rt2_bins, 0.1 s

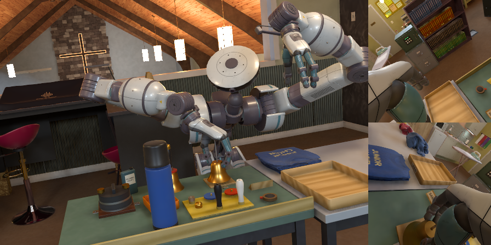R 615 -218 80, 1 0 -100, 69 72 1, 39, tips 20 27 153, 34 86 155, 9 89 155. L 718 59 343, 0 0 -100, -100 0 0, 119, tips 21 14 152, 30 -130 154, 6 -130 154. Base. Camera 1835 -536 483, -97 17 -19, 19 97 -11

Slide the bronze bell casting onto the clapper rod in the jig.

0 128 128 128 128 128 128 170 128 124 129 128 130 128 128 130 128 128 128 128 128 128 128 0 128 128 128 128 128 128 128 128 128 128 128 128
